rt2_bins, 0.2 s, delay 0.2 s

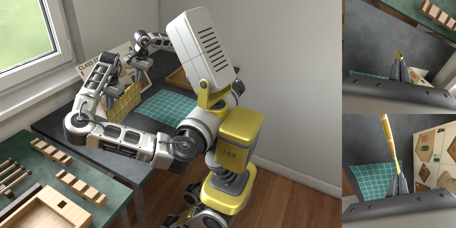R 487 -133 1093, 18 3 -98, 97 14 18, 3. L 449 109 1091, 18 3 -98, 97 15 18, 3. Base. Camera -200 670 1660, 42 -68 -60, -85 -53 0

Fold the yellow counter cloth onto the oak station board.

0 142 119 133 129 125 134 244 136 118 133 129 125 134 245 128 128 128
